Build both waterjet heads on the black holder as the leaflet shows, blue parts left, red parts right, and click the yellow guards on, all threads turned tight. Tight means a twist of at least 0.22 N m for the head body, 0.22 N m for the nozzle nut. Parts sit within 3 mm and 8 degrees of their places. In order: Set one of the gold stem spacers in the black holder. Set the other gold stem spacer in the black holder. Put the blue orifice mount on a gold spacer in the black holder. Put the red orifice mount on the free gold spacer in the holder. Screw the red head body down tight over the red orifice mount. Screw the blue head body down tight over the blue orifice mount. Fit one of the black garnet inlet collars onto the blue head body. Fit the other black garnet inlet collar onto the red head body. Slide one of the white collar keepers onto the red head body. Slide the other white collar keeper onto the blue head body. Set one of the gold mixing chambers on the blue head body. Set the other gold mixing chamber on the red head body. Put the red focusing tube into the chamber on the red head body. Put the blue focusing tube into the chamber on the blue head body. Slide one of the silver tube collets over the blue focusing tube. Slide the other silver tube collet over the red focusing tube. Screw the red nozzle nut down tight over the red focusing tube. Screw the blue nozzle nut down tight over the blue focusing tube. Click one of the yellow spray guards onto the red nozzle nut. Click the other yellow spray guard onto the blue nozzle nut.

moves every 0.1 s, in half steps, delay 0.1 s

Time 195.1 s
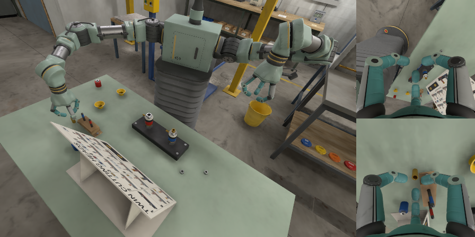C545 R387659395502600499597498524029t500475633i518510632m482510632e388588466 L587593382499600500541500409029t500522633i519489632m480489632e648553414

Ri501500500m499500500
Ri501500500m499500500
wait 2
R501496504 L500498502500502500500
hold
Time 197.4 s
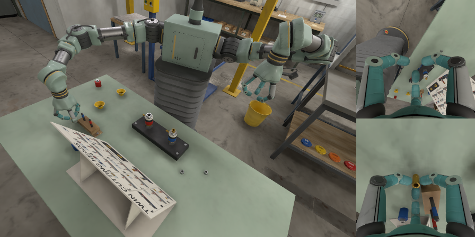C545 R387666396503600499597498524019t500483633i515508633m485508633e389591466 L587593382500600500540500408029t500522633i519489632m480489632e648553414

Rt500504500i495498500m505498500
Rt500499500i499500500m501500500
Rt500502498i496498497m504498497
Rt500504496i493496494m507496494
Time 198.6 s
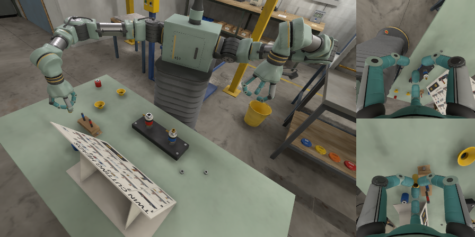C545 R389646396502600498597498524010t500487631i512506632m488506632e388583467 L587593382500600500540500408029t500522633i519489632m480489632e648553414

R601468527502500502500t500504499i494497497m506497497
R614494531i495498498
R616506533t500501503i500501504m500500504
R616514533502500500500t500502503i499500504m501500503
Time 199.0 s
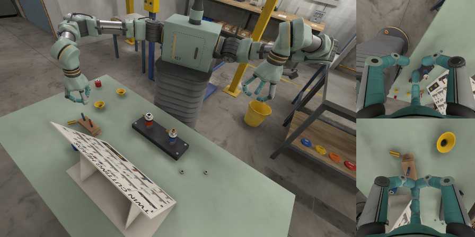C545 R407640401501600499597499524000t500491630i506503629m494503630e387580469 L587593382500600500540500408029t500522633i519489632m480489632e648553414

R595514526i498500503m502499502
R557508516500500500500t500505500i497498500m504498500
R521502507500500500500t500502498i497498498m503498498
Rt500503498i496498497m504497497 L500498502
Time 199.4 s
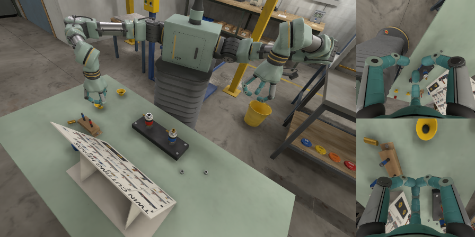C545 R422643405500600499597500524000t500492634i507504634m493504634e388582467 L587593382500600500540500408029t500522633i519489632m480489632e648553414

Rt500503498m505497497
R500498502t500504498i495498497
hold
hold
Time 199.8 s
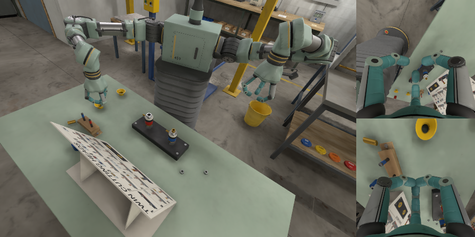C545 R422643405500600500597500524000t500492634i507503634m494504634e388582467 L587593382500600500540500408029t500522633i519489632m480489632e648553414

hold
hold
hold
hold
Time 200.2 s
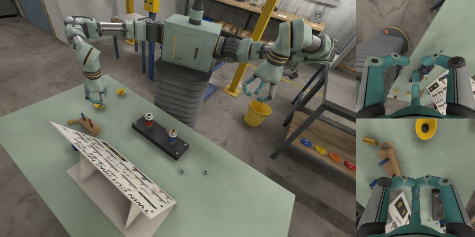C545 R422643404500600500597500524000t500492634i507503634m494504634e388582466 L587593382500600500540500408029t500522633i519489632m480489632e648553414

hold
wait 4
Rt500498502i500500501m500500501
Rt500484510i514508511m486508511
Rt500458517i537522518m461522517
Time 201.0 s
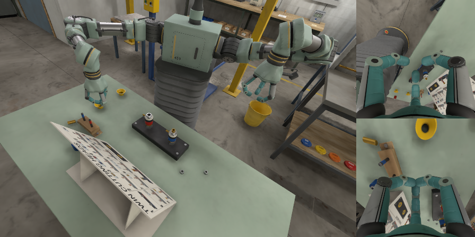C545 R422643404500600500597500524000t500492634i507504634m494504634e388582466 L587593382500600500540500408029t500522633i519489632m480489632e648553414

Rt500443514i552531514m446531513
Rt500445503i549529503m454526504
Rt500464496i532519496m468519496
Rt500482495i517510495m483510495
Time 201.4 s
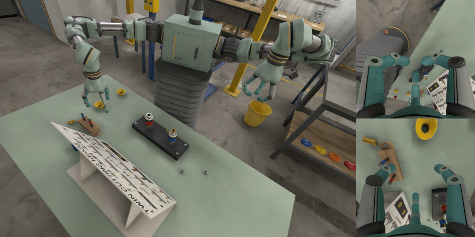C545 R422643404500600500597500524110t500436651i554531652m446531651e388582466 L587593382500600500540500408029t500522633i519489632m480489632e648553414

hold
hold
R469492493500496500500t500512500i494496499m506496499
R437490483500490500500t500517500i490494500m510494500
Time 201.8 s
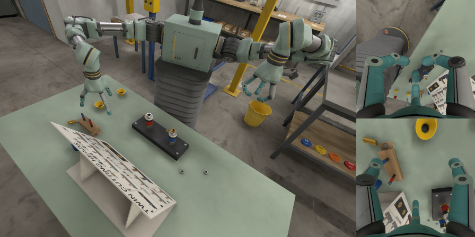C545 R422643404500600500597500524142t500419647i571541647m429541647e388582466 L587593382500600500540500408029t500522633i519489632m480489632e648553414

R403492472500484500500t500513500m510494500
R388500468500480500500t500507499i491495499m510495499
R381514465498478502500t500503500i491495500m510494500
R383532465498478502500t500503500i491495500m510494500
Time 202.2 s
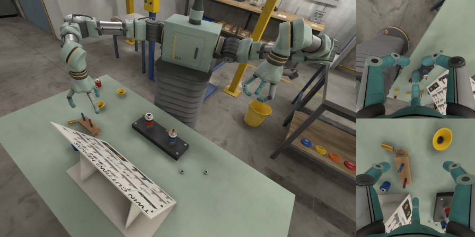C545 R408642400501600500595499532119t500435647i560534647m441534647e387581468 L587593382500600500540500408029t500522633i519489632m480489632e648553414

R390552466500478502500t500505500i490494500m511494500
R400564471500478502500t500506500i491495500m510494500
R426572479500482502500t500507500i491495500m510494500
R454570489498488502500t500508500i490494500m510494500
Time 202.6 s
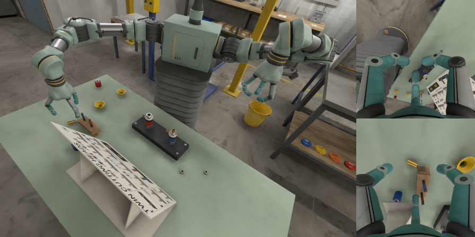C545 R387650394501600500589499545097t500440647i548528647m454527647e389583464 L587593382500600500540500408029t500522633i519489632m480489632e648553414

R481548495t500508500i490494500m510494500
R494522499t500508500i490494500m510494500
Rt500508500i489494500m510494500
Rt500511500i489494500m511494500
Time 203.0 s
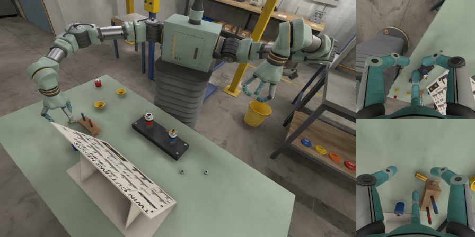C545 R381660392500600500587500549073t500450647i537521647m465520647e390588461 L587593382500600500540500408029t500522633i519489632m480489632e648553414

R503498504500500500500t500512500i489494500m510495500
Rt500512500i495497500m505497500 L500498502
Rt500512500i495497500m503498500
Rt500506499i495497498m505497498
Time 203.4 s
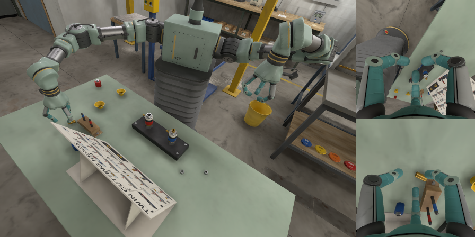C545 R381660392500600500587500549047t500463647i525515647m476514647e390588461 L587593382500600500540500408029t500522633i519489632m480489632e648553414

Rt500516494i476486489m522487489
Rt500505500i499499500m501500500
Rt500515495i484490492m516491492
Rt500497503i511506505m489506505
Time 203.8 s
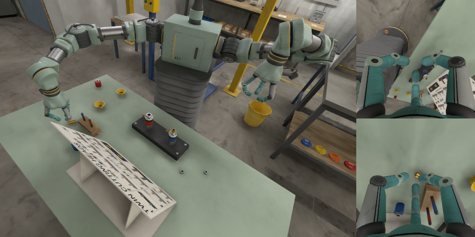C545 R381660392500600500587500549017t500477644i511507642m489507642e390588461 L587593382500600500540500408029t500522633i519489632m480489632e648553414

Rt500496502i509505503
hold
hold
R502510500500496500500
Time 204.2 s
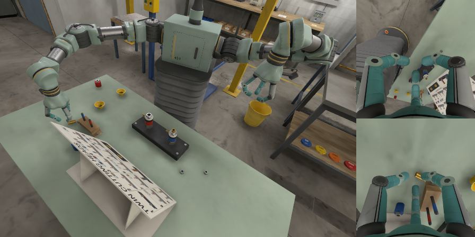C545 R381660392500600500587500549032t500475646i520511646m480511646e390588461 L587593382500600500540500408029t500522633i519489632m480489632e648553414

R502522498500494500500m499501500
R502530498500492500500
R500530500
R500526502
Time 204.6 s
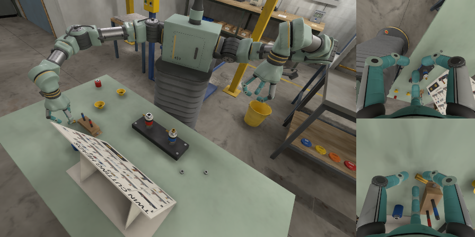C545 R381664391500600500586500552036t500474646i522513646m478513646e391590460 L587593382500600500540500408029t500522633i519489632m480489632e648553414

R500522502500498500500
R500512502
hold
hold
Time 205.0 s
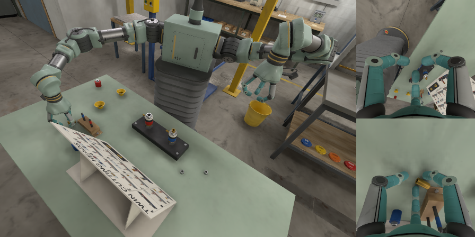C545 R381668391500600500585500553036t500474646i522513646m478513646e391593459 L587593382500600500540500408029t500522633i519489632m480489632e648553414

Rt500504500i497499500m503498500
Ri496498500
Rt500505500m504498500
Rt500505500i496498500m504498500
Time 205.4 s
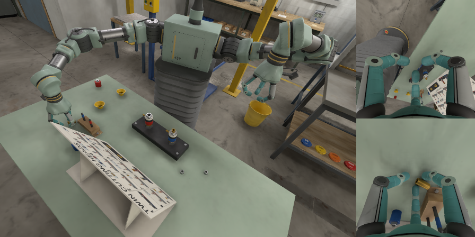C545 R381668391500600500585500553032t500477646i521512646m479512646e391593459 L587593382500600500540500408029t500522633i519489632m480489632e648553414

Rt500505500i496498500m504498500
Rt500505500i496498500m504498500
Rt500505500i496498500m504498500
Rt500505500i496498500m504498500
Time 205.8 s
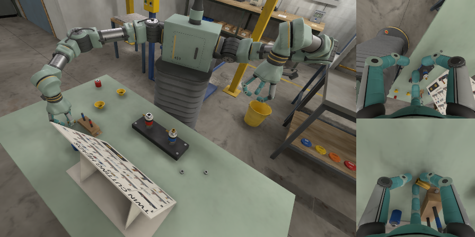C545 R381668391500600500585500553020t500483646i516509646m484509646e391593459 L587593382500600500540500408029t500522633i519489632m480489632e648553414

Rt500505500i496498500m504498500
Rt500505500i501500500m499500500
Rt500505500i501501500
Rt500505500m499501500
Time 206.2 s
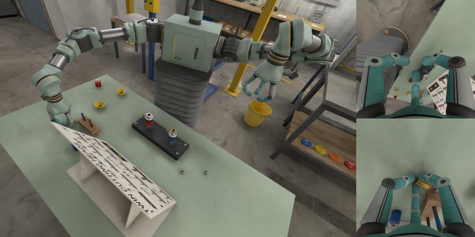C545 R381668391500600500585500553014t500489647i515508647m485508647e391593459 L587593382500600500540500408029t500522633i519489632m480489632e648553414

Rt500505500
Rt500505500
Rt500503498i494497497m506497497
Rt500506495i488493494m512493494
